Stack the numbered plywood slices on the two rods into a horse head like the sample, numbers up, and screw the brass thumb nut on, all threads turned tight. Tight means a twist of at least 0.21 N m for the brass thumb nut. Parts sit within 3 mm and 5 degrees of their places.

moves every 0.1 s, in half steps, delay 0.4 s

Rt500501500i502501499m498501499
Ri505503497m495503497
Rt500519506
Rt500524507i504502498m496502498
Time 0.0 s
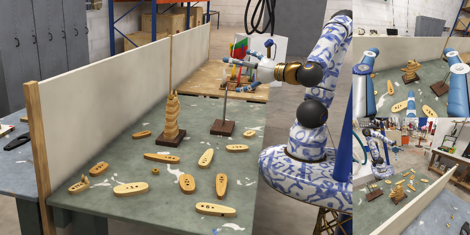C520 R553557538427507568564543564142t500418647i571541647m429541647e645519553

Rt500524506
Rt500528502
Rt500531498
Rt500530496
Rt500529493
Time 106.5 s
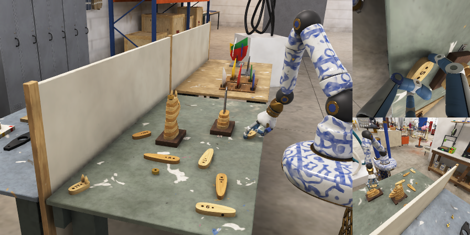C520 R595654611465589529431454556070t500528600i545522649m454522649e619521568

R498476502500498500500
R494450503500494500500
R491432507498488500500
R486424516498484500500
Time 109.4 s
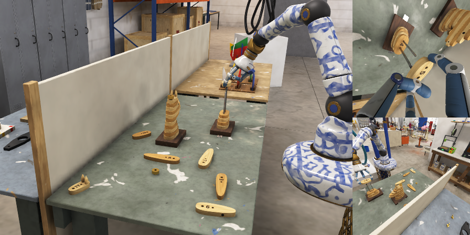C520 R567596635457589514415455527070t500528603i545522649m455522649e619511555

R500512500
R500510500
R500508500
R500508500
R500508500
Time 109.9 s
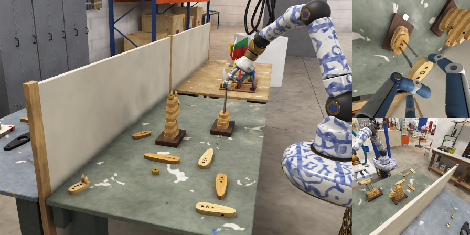C520 R567598635455588514416453526070t500528603i545522649m455522649e620512556

R500508500
R500508500
R500508500
R500510500
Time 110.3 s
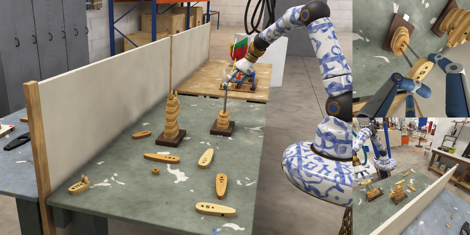C520 R567600635455588514416453526070t500528603i545522649m455522649e620512556

R500510500
R500508500
R500506500
R500504500
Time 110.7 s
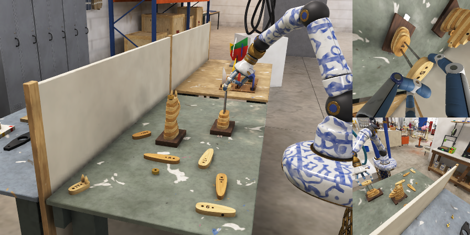C520 R567602635455588514416453526070t500528603i545522649m455522649e620513557

hold
R500502498
hold
R502500500
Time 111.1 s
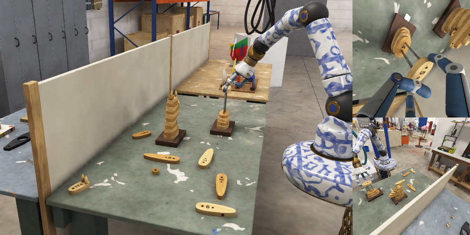C520 R567604635455588514416453526070t500528603i545522649m455522649e619513558

hold
R502500502
R500500502
R498502500
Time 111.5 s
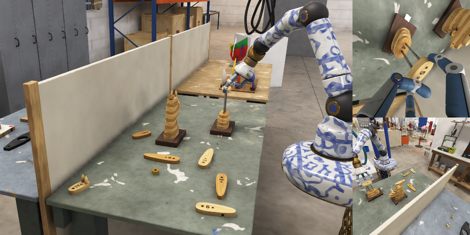C520 R567604635455588514416453526070t500528603i545522649m454522649e619513558

R498506500
R500508500
R502508498
hold
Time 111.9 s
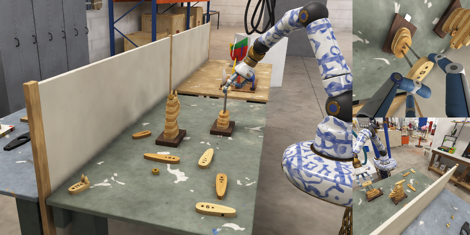C520 R567604635455588514416453526070t500528603i545523649m455522649e619513558

R500500500
hold
hold
R500520500
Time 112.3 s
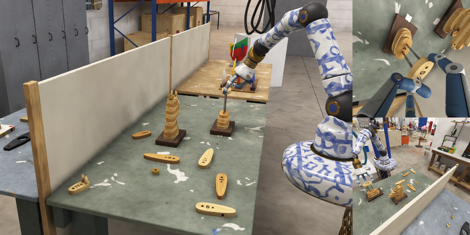C520 R567606635455588514416453526070t500528603i545523649m455522649e619513558

R500544500
R500562500e488518521
R500570500
R500570500
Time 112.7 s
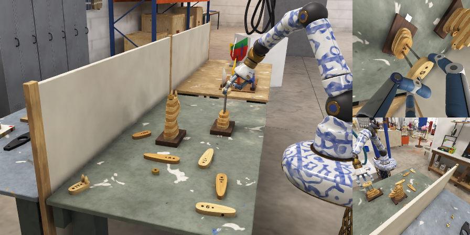C520 R567607635455588514416453526070t500528603i545523649m455522649e619513559

R500566500
R500554500
R500538500
R502520500
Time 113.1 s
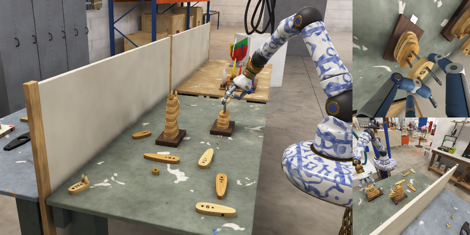C520 R567621635455588513416453526070t500528603i545523649m455522649e617517563

hold
hold
hold
Ri510506500m490506500
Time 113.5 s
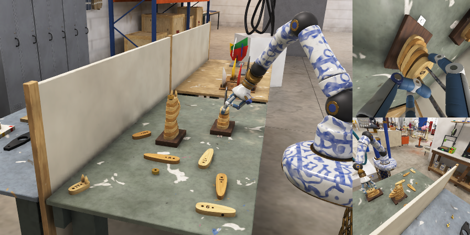C520 R567631635455588513416453526070t500528603i545523649m455522649e616522569

Ri516509498m485509498
Ri516509498m484509498
Ri512508497m487508497
Ri502503499m498503499
Ri497501499m503501499
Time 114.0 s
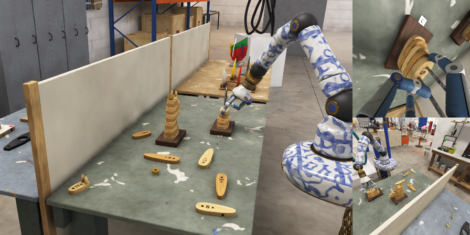C520 R567632635455588514416453526075t500528603i548525650m452524650e617523570

Rt500500498i495499500m505500500
Rt500499497
hold
hold
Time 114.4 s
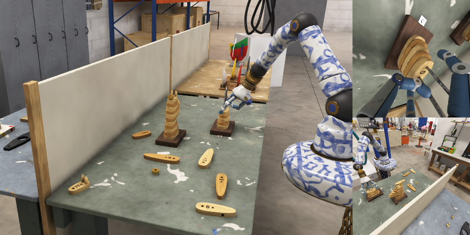C520 R567632635455588514416453526096t500528603i562533647m438533647e617523570

hold
R519482488t500477530i479489499m521488499
R537468472t500439546i484492499m516491499
R538464445t500430540i493496499m507496499
R528472422502498500500t500441519i507504500m493504500
R505486405504492500500t500464505i514508500m487508500
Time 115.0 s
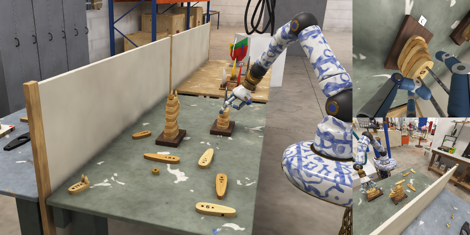C520 R567632635455588514416453526090t500527600i557532647m443533647e617523570

R487500401506484499500t500475500i512507500m488507500
R477510400512474501500
R475512400518468500500t500491498
R479508400518464496500m499501500
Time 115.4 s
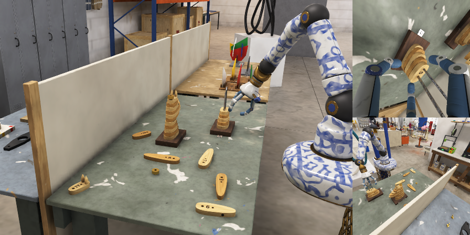C520 R574625624454588515416452525080t500460646i545526647m455526647e623513560

R479506400515460490500
R477506402510458483500
R477506402505458477500
R477504400507458477500
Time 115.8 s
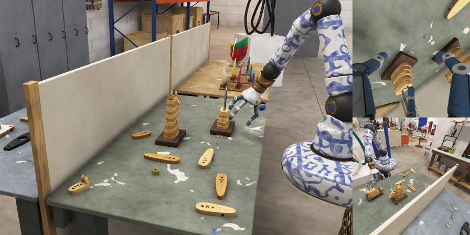C520 R570626602452586515413451505114t500436647i557533647m443533647e627508551

R479502400507458477500
R477502402505460473500
R473502402502462468500
R469502403500464464500
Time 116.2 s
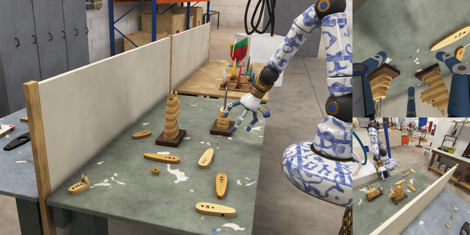C520 R565627580458591509411462474115t500434647i557533647m443533647e625504541

R467504403498466462500
R467506403500474468500
R467506401502480478500
R467506399
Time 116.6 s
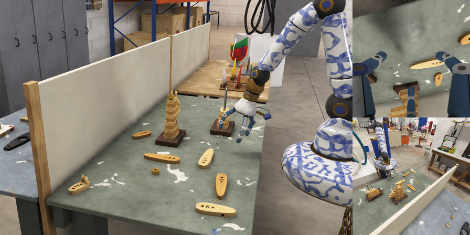C520 R561628561472596504417478449115t500434647i557533647m443533647e618503530

R467508401
R469508403498498500500
R467510403
R467516407e467518459
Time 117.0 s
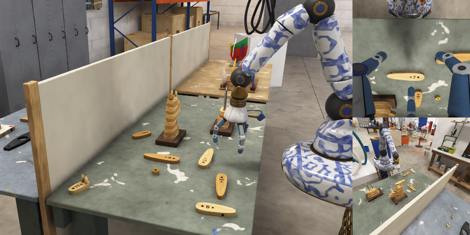C520 R553629537499600501429500430115t500434647i557533647m443533647e608506523

R470520411
R476524432
R485524459
R492518481
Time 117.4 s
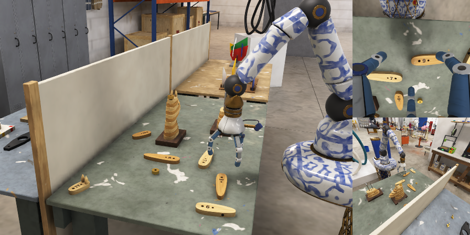C520 R546631515500600501430500429115t500434647i557533647m443533647e602509516

R497510490
R500504496500500500500
hold
hold
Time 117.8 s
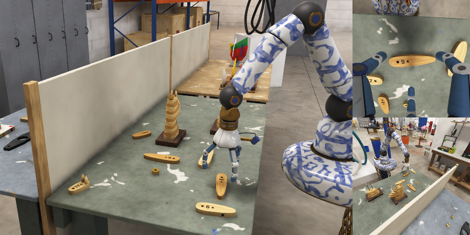C520 R541636500500600501430500429115t500434647i557533647m443533647e595513509

hold
hold
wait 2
R502524500t500507500i495497500m505497500
R504550498t500513500i490495500m509494500
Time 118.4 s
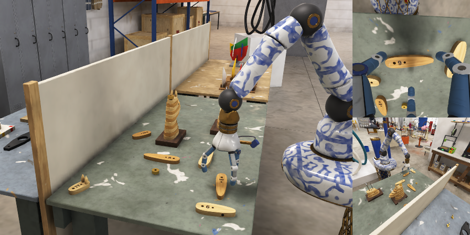C520 R540638498500600501430500429115t500434647i557533647m443533647e594514508

R502554498t500512500i490494500m510494500
R502546500498500500500i490494500m510494500
R502530502t500503500i490494500m510494500
R500516500t500503500i490494500m510494500
R500506500t500505500i490494500m510494500
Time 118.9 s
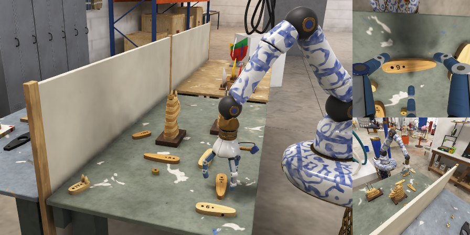C520 R541645498500600501430500429100t500443647i551529647m449529647e590516507

Rt500507500i496497500m504498500
Rt500511500i496497500m505498500
R500500500t500503500i495497499m505497499
Rt500511498i483491496m517490496
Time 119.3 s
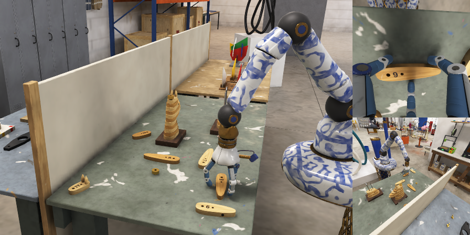C520 R541651498500600500430500429079t500449647i539523647m460523647e586520507

Rt500503500i499500500m501499500
Rt500509499i493496499m507496499
Rt500500501i508505502m493504502
Ri505503501m495503501
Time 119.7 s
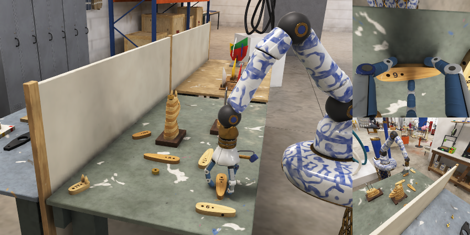C520 R541651498500600500430499429065t500458647i535519647m466520647e585520507

Rt500497501m493504501
R502496500m497502500
R502472500m499500500
R500446500
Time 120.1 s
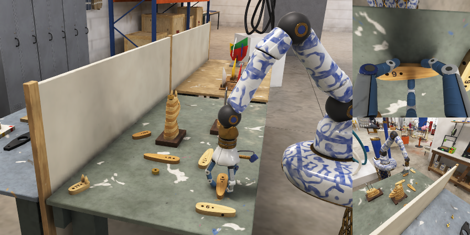C520 R541651498500600500430499429054t500463646i530517646m470517646e585520507

R500442500
R500452500m501500500
R500468500
R500484500
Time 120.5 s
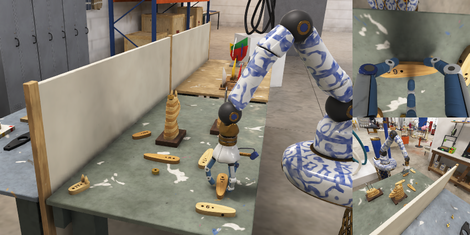C520 R541647498499600500430499429062t500461647i533519647m466520647e587519507

R500494500
hold
R500498500
hold
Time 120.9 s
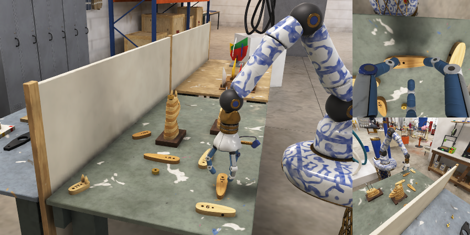C520 R541637498499600500430499429061t500461647i533519647m466519647e594514509

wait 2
R500526502500502500500
R502552504502504502500
R502558502502504502500
R502548500
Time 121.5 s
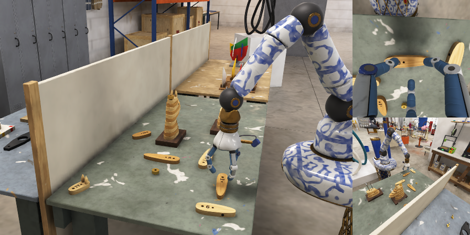C520 R541637498500600500430499429061t500461647i533519647m467519647e594513509

R500532502500502500500
R500518502
R500506500
hold
